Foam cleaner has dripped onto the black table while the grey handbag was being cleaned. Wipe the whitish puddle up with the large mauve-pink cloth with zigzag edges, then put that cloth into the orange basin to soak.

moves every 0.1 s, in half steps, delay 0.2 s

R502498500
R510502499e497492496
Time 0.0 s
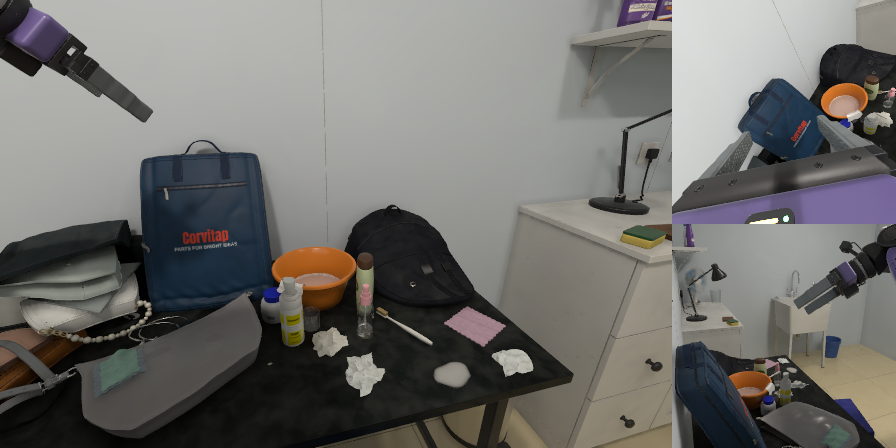C521 R412503384520560578583532454110e336519331

R524508498496502501500e500484502
R546518499494504499500e510478513
R571528502496504499500e513466516
R585534503496504499500e517446516
R591536503494506499500e525434519
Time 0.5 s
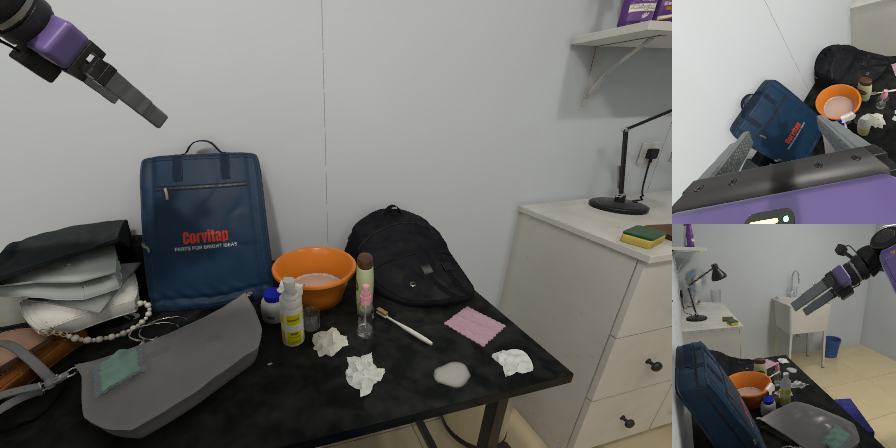C521 R422508384522562575582530451110e338514333

R595540502494506499500e544450538
R597540502494506499500e561472556
R599540501494506499500
R597540502494506499495
R595540502494506499500
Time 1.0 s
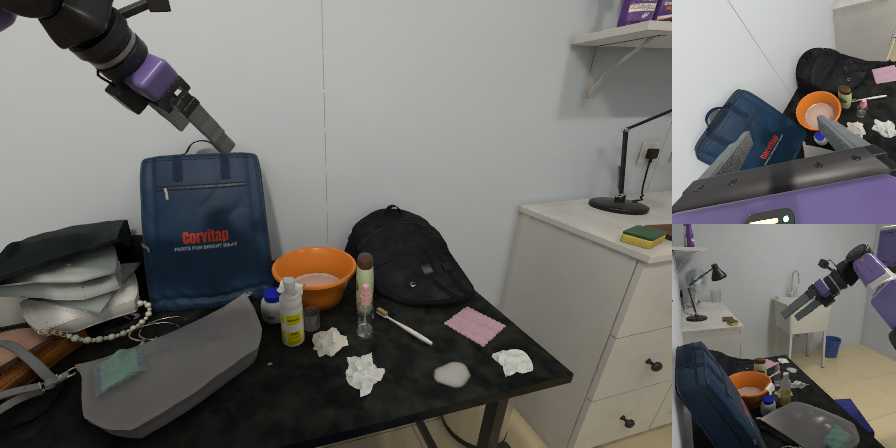C521 R448519386525567570580527446110e351502346

R595540502494506499488
R595540502494506499500
R595542500493506497493
R595544500493506497500
R593544502494506499492
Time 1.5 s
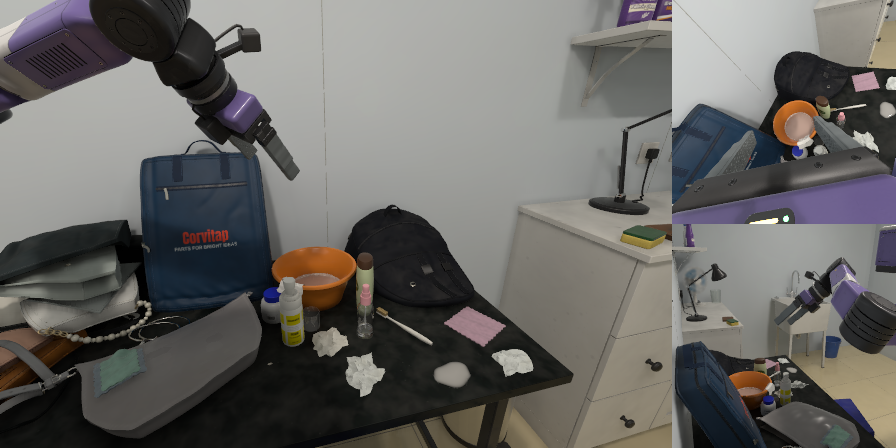C521 R475532387530571564577522440091e374502360

R593546502492506499500
R591548501492506499493
R589548501494506499500
R589548501493506497492
R589550503493506497500
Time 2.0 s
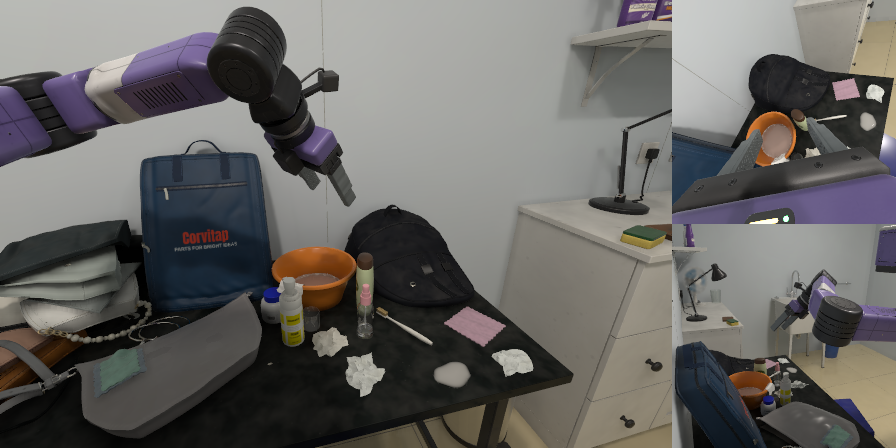C521 R501546388533575557574517435076e397508367

R587552503493506497493
R585556501493506497500
R585556501494506499492
R583558502494506499500
R583560502493506497493
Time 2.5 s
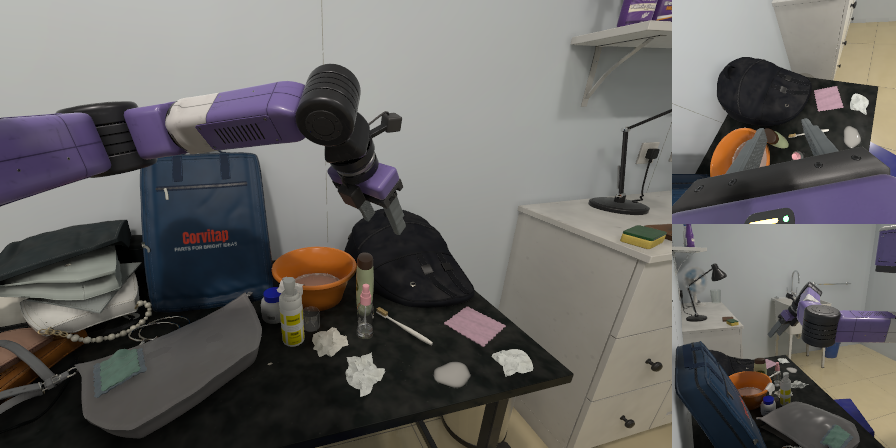C521 R526562389537579550570512430053e418517369

R581560502493504497500
R577564501494504499493
R575566501493506497500
R573568503495506497497
R571570504496504499500
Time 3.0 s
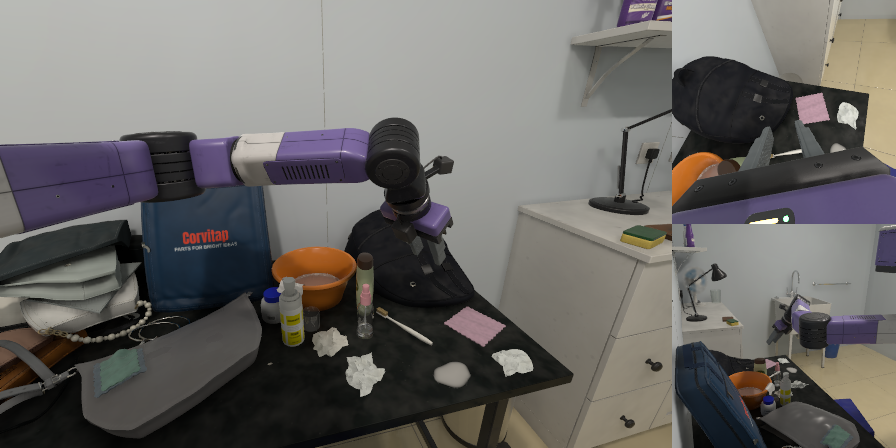C521 R549580389539581543567506426039e437528365

R569572502493504497500
R565572500495504497500
R559572501496504499500
R547560501496504499500
R531542502
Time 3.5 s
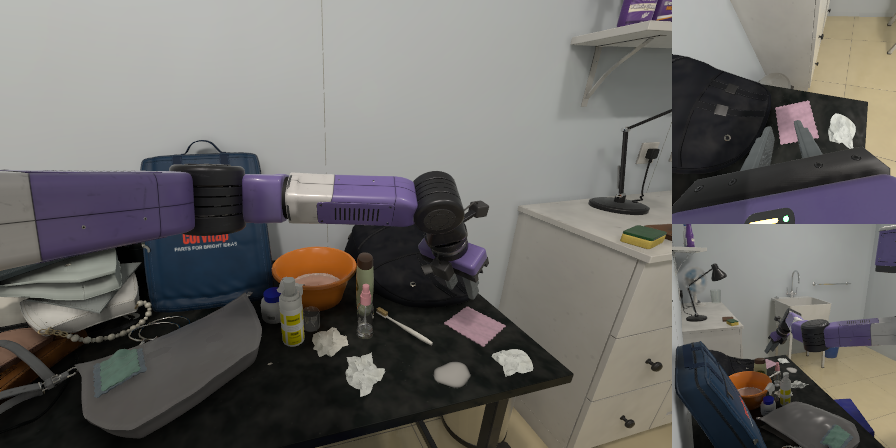C521 R568601390541583537564502423036e455538357

R516524502500502498500
hold
R498498500500500498500
hold
R498496500
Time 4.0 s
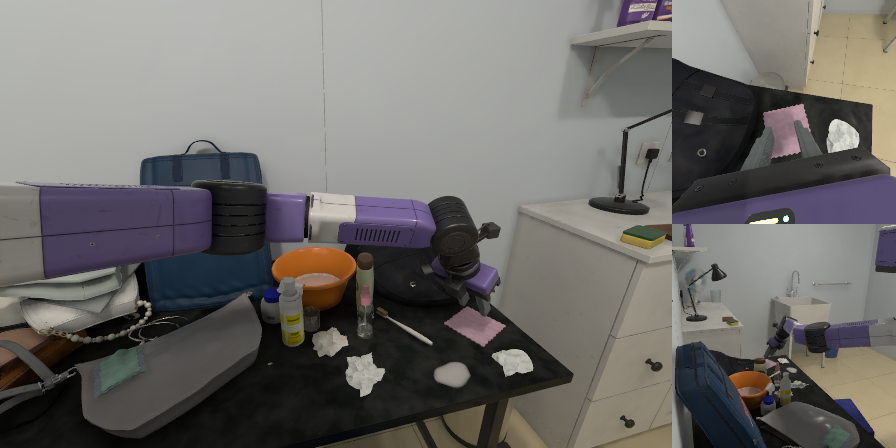C521 R573608390543583535563500422036e460541353

hold
hold
R498492500
hold
hold
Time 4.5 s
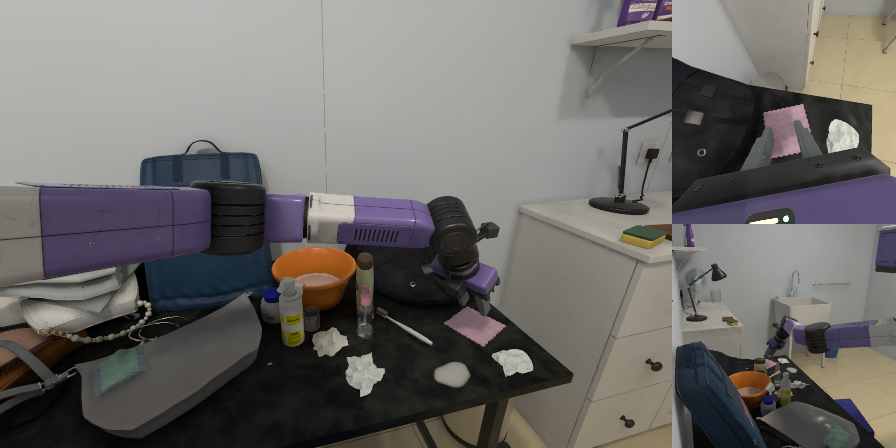C521 R572608390543583535563500423036e459541353

R498496498
hold
hold
R502504502
R509516505
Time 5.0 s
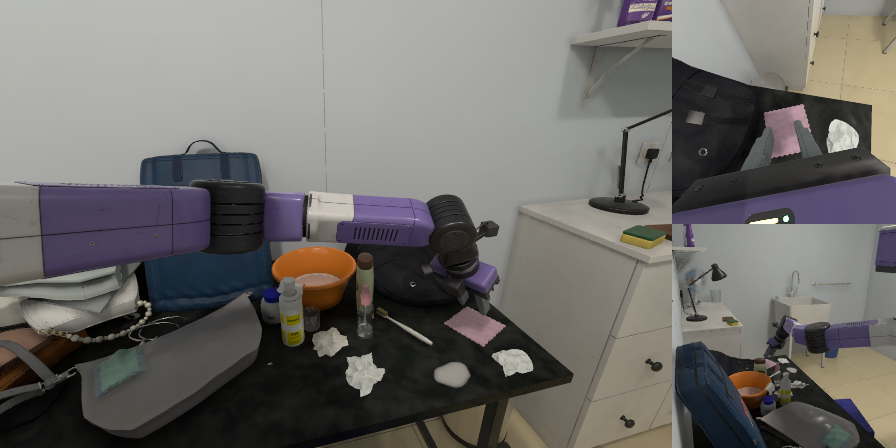C521 R572608390543583535563500423036e459541354

R515532508
R520544509500498500500
R513542508
R507532503
R502520502
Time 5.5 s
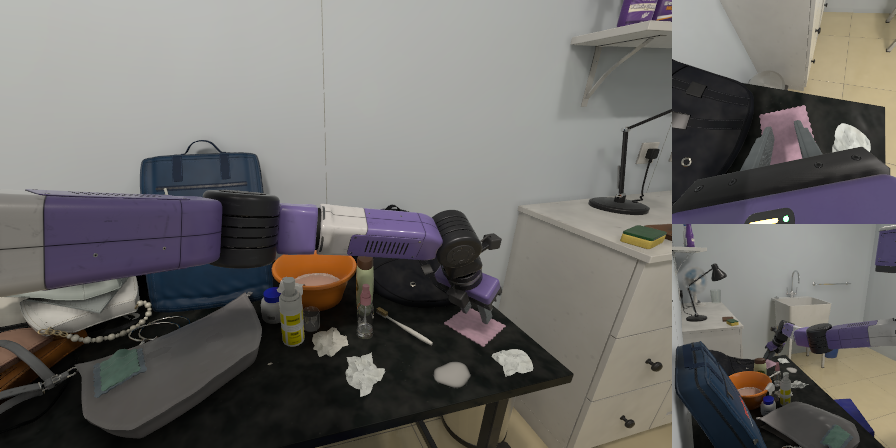C521 R576617393542584535564500423036e466545348

R502508500
R500504498
hold
hold
R498502498500500500490
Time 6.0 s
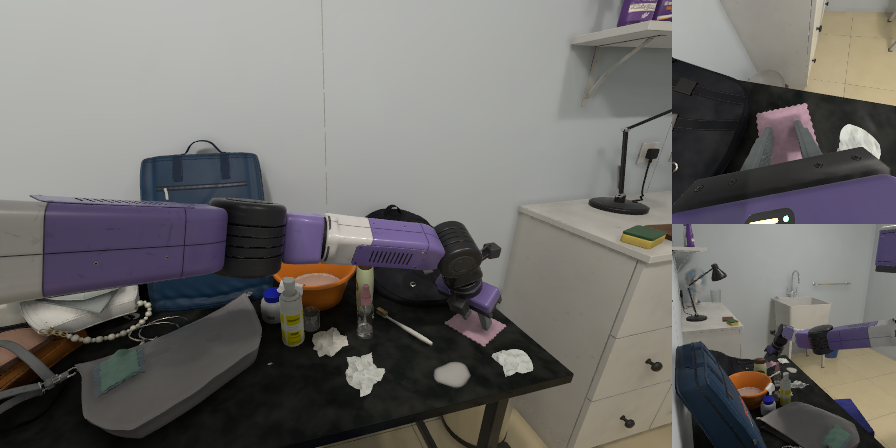C521 R577620393543583535564500423036e467546347

hold
hold
hold
hold
hold
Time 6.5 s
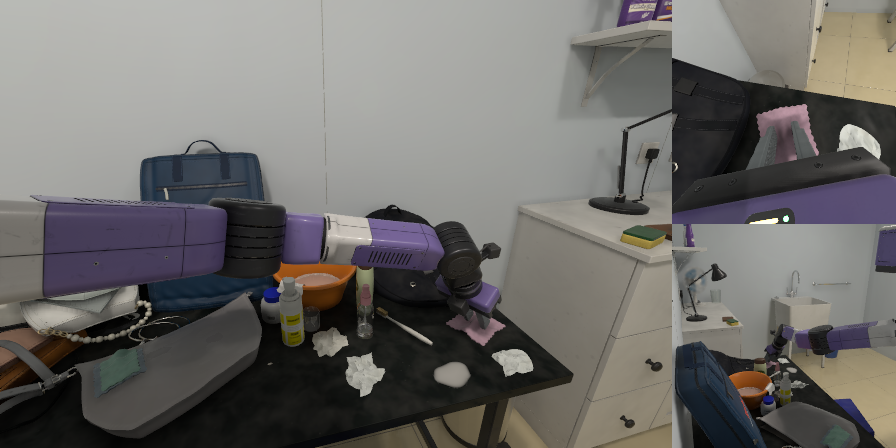C521 R577620393543583536564500423026e467546347

R498502498498500502490
R498502498498500502490
R500502498500500500500
hold
R498502498500500500492
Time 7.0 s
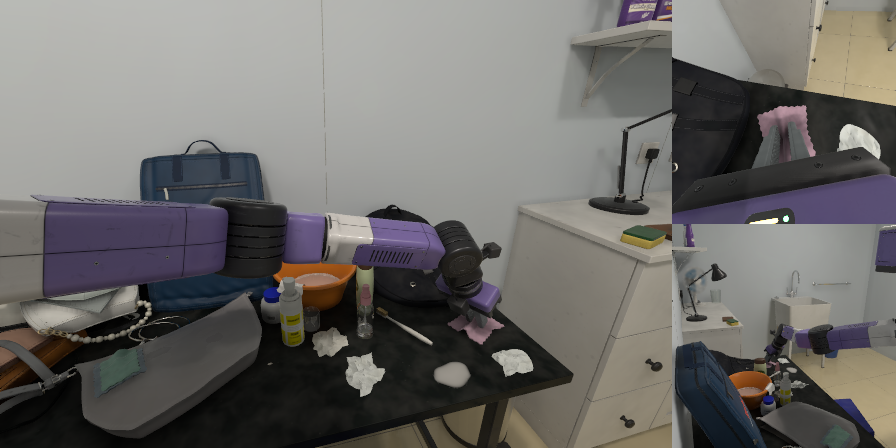C521 R577620393543583535564500423016e467546346

hold
hold
hold
R498504498500498500495
hold
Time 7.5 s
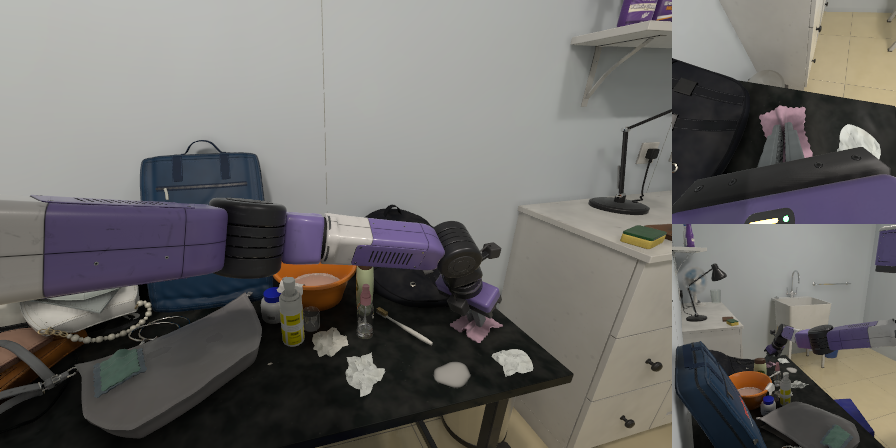C521 R577620393543583535564500423007e467546347

R498502498
hold
hold
hold
R495492495498498502500
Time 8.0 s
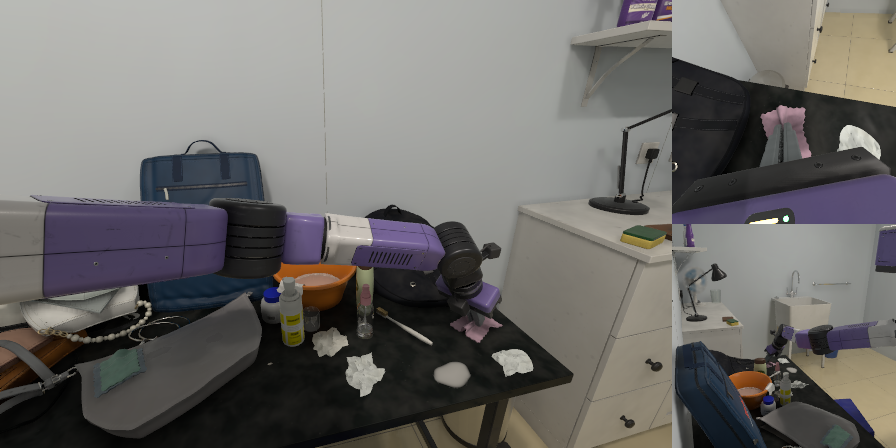C521 R577620393543583536564500423003e467546347

R490486489498494502500
R482476476498492502500
R470472464498492502500
R460480451498492502500
R455492440498492502500
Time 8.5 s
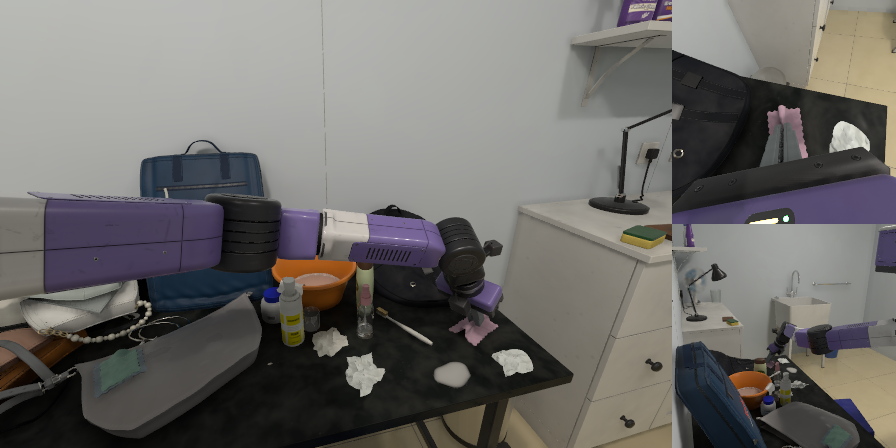C521 R573616388539584537568500427003e463545350

R450500437498490502500
R450502437496492503500
R452506436496494503500
R452510438498494502500
R457514444
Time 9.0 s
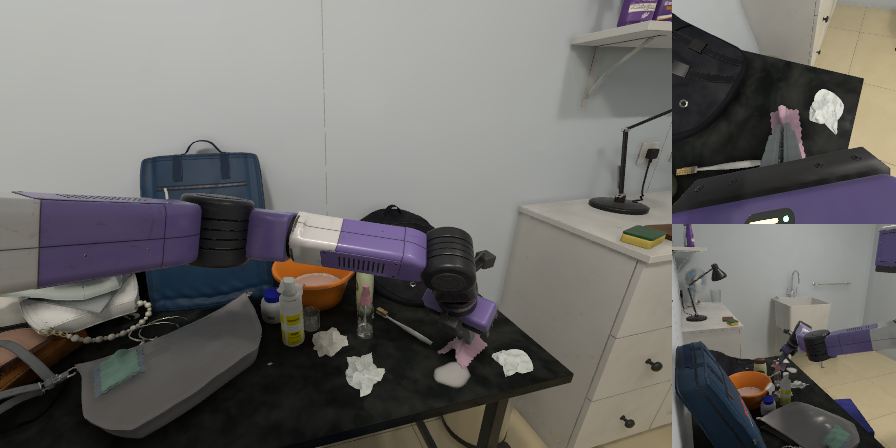C521 R560616371536585538573500432003e452548355

R465514453
R475512465
R485506478
R490502489
hold
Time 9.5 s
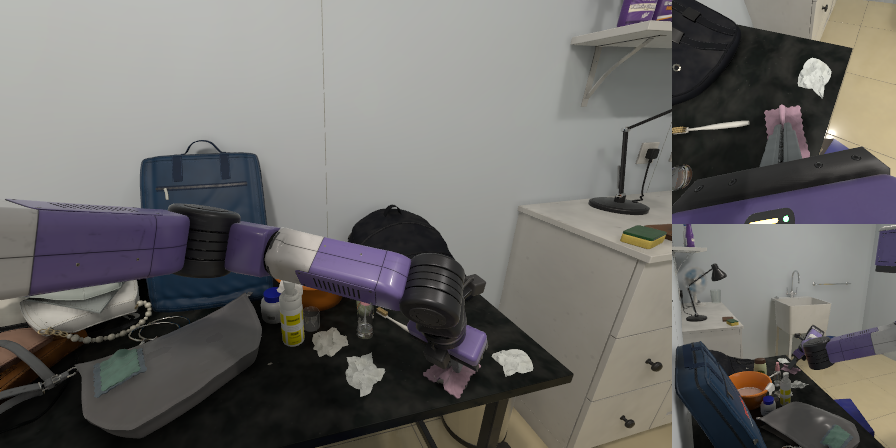C521 R552620360535586538574500433003e447552356

R500498498
hold
hold
hold
R500500498
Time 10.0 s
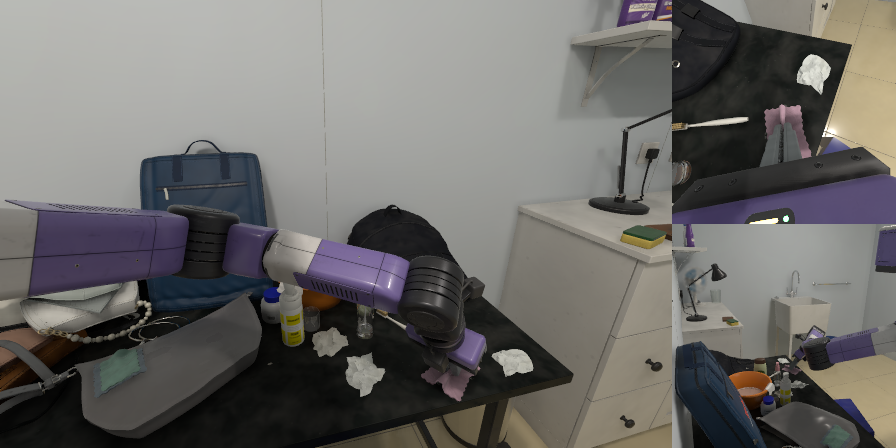C521 R552620360535586538574500433003e446552356

hold
hold
hold
R500500488
R500500472
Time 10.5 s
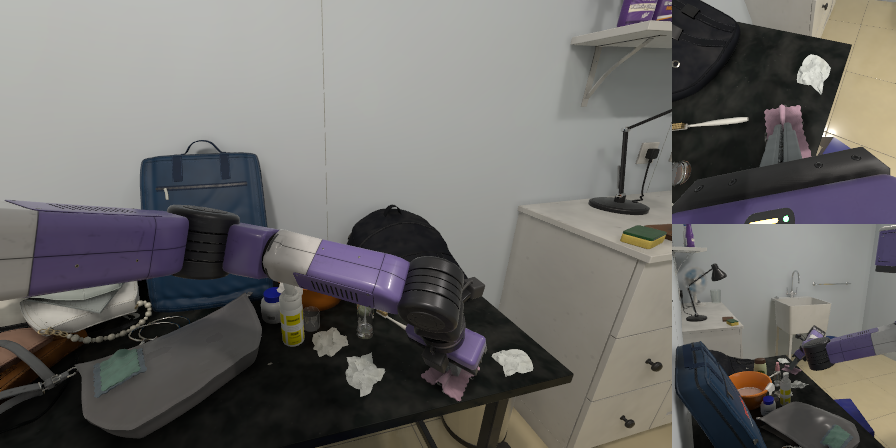C521 R552620360535586538574500433003e446552356

R492500473
R478502487
R474502504
R481502519
R490502530
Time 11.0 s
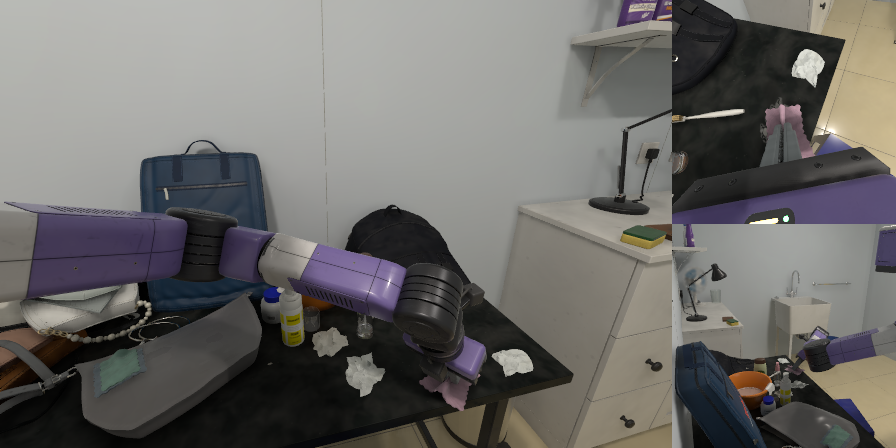C521 R549620356535585538574500433003e444553356

R501502534
R515502530
R526500524
R530500514
R530500500
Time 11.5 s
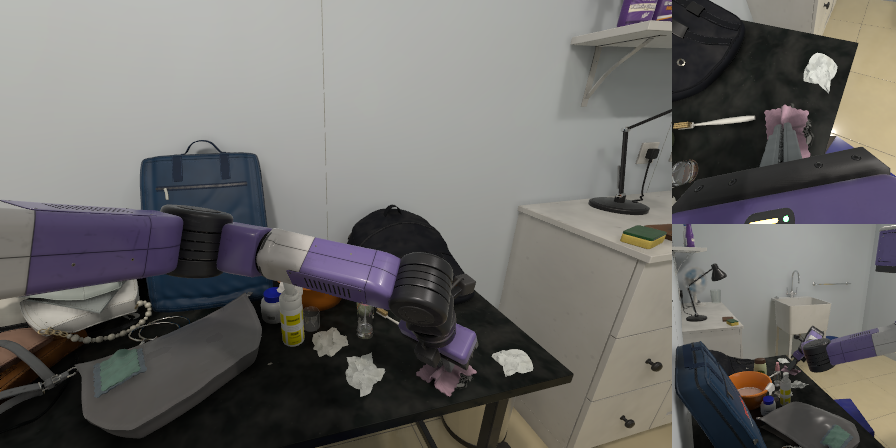C521 R551620363535586538574500433003e445552357

R526500486
R517500477
R505500469
R495500464
R483500468
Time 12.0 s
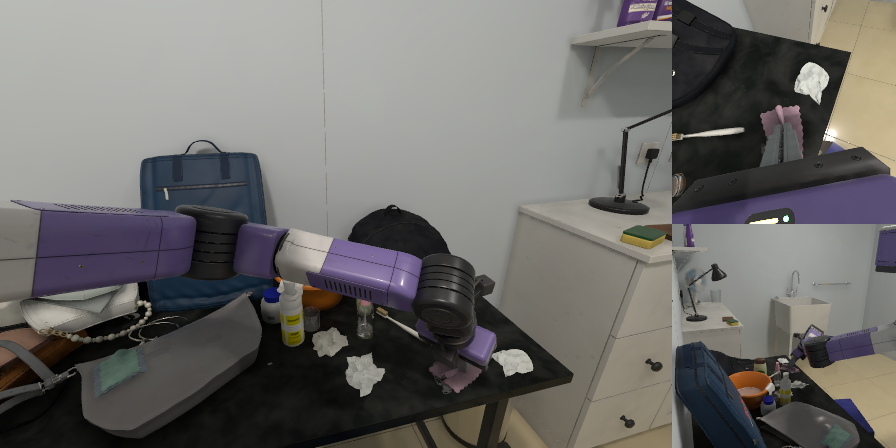C521 R556620360535586538574500433003e451552354

R472502476
R468502487
R465500499
R472502512
R479502523
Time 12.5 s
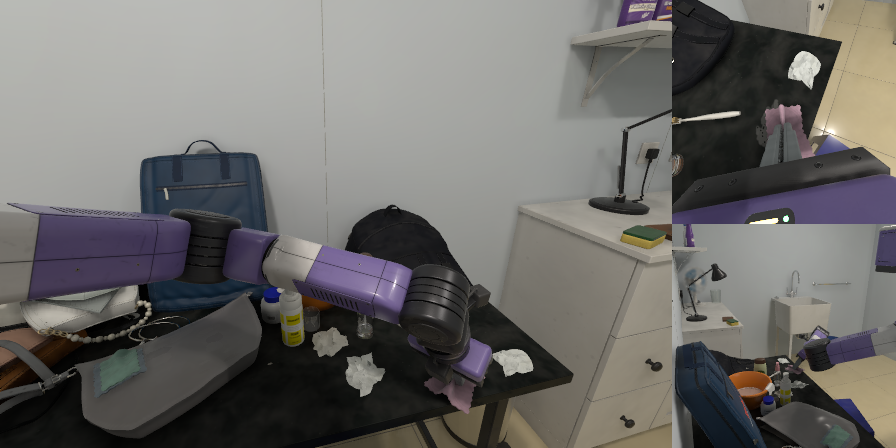C521 R550620355535585538574500433003e446553356

R490502530
R503502534
R515502532
R524502525
R530500512
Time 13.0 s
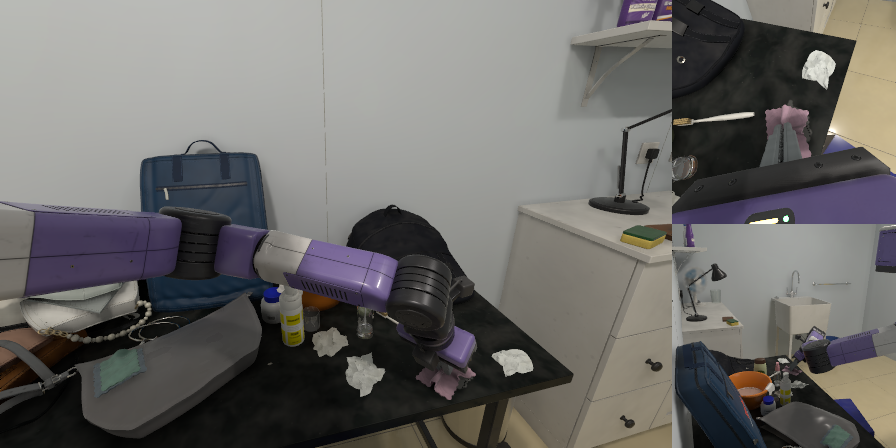C521 R549620362535586538574500433003e444552357

R531500502
R527500488
R519500475
R507500467
R493500465
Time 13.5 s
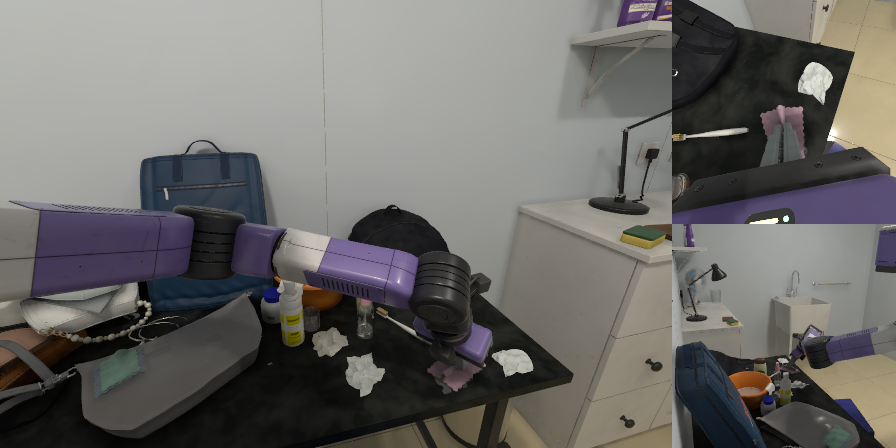C521 R556620361535586538574500433003e450552354

R481500470
R472502478
R468502489
R467500499
R470500513
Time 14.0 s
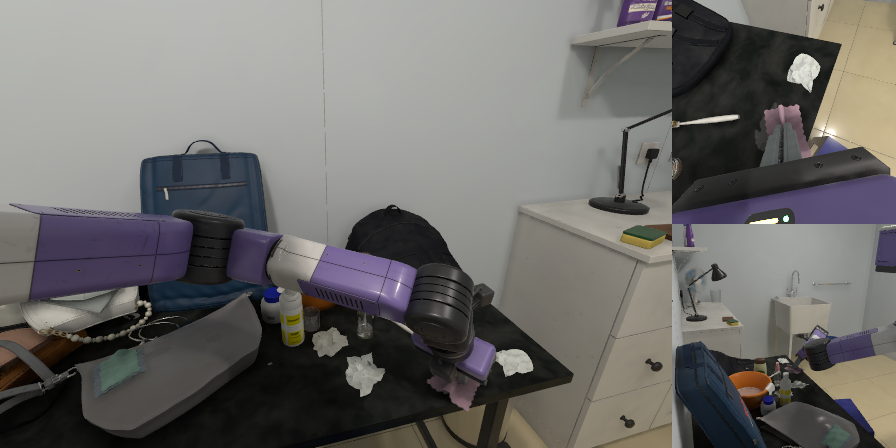C521 R552620355535585538574500433003e447554355

R475500524
R482490531
R487476532
R486458530
R484444529
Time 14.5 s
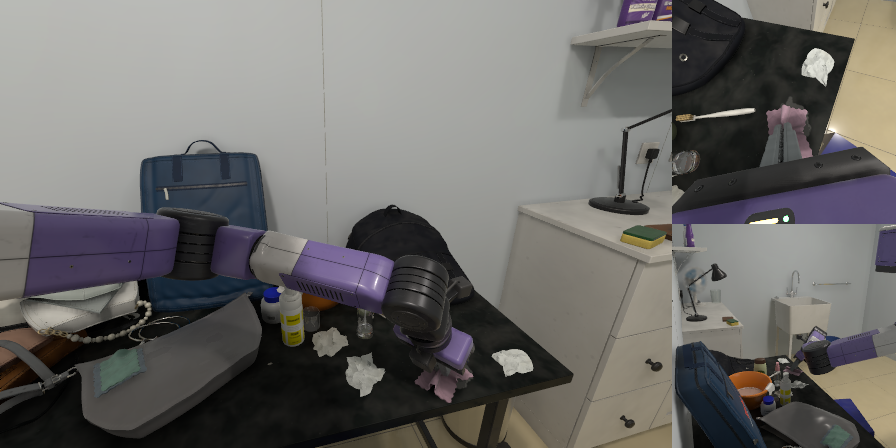C521 R546618361535586538574500433003e441552358

R482440527
R480446525
R485464518
R493484507
hold
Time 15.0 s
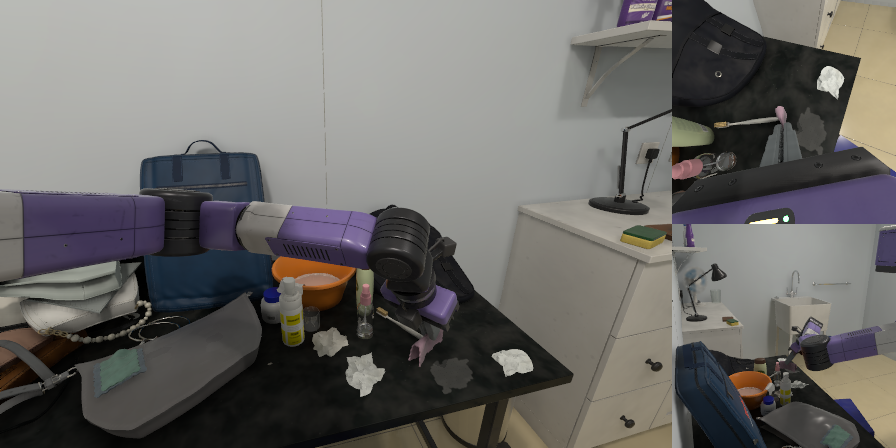C521 R542605368535586538574500433003e435545362

hold
R498484500500498500500
R494466503500494500500
R489444508500494500500
R486426512500494502500
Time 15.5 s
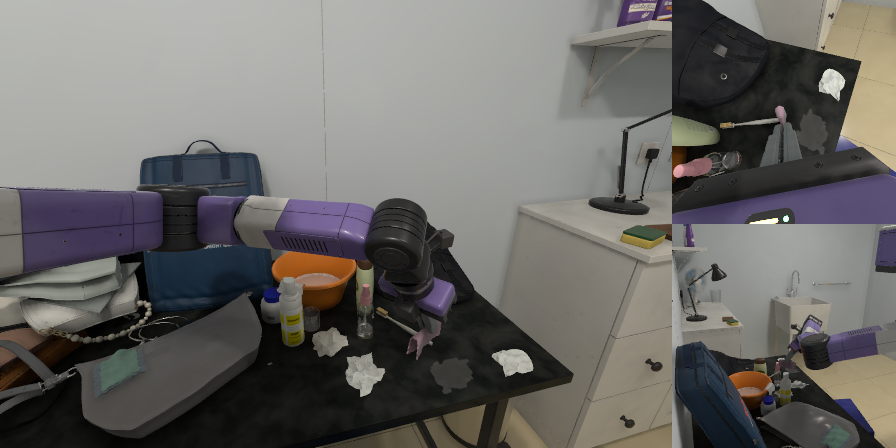C521 R541601369534586539575500434003e435543363

R479412519498492502500
R470406529498492500500
R458412541500492500500
R447424548500492502500
R436442558500492502500
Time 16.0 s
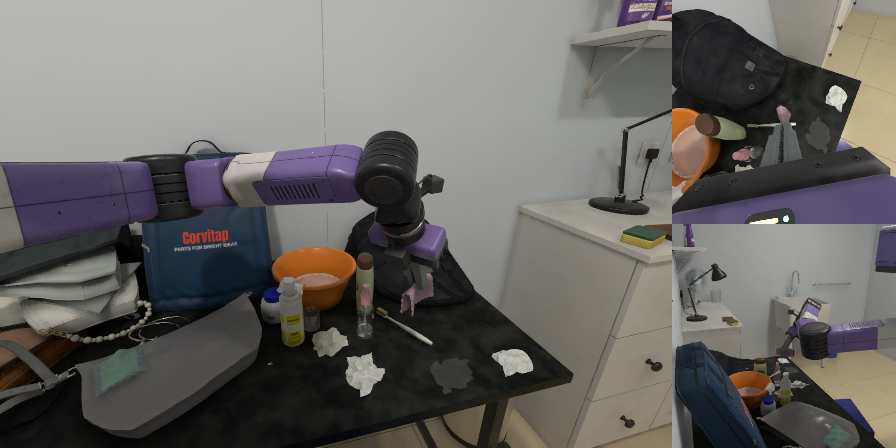C521 R535581375532586540579500439003e432534366

R431458567500492500500
R426474572498490500500
R424486574498490500500
R424496574500492502500
R424498574500492502500
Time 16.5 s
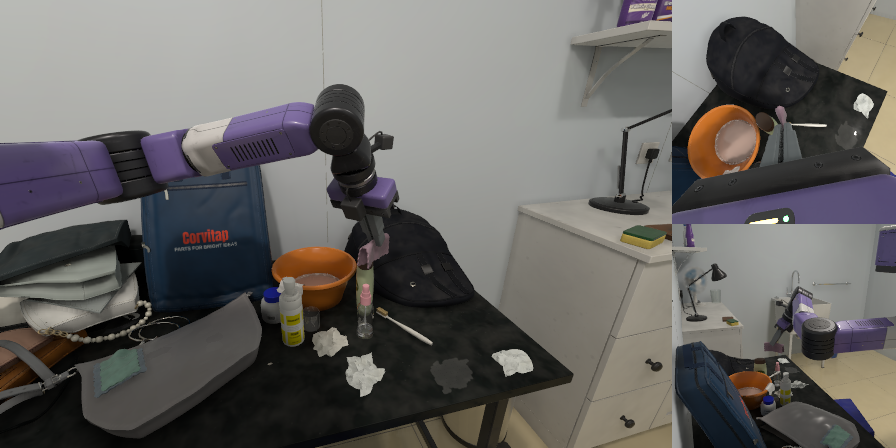C521 R514569395527587542584500446003e412526369

R422498574500490500500
R424504572500492500500
R427520567500492500500
R433540563500492500500
R449566548500494500500
